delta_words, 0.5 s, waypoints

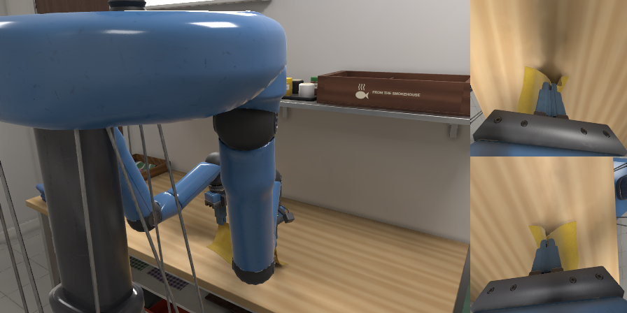R 103 632 1071, 5 100 5, -71 7 -70, 3. L -61 635 1242, 5 100 5, 72 -7 69, 3. Base. Camera 724, -1 30 95, 100 2 0

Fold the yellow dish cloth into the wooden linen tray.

R right 42 up 51 away 20 tipaway 5 cw 6 tipright 6 close 1 L right 60 up 51 away 35 tipaway 5 cw 6 tipright 6 close 3 B500500500
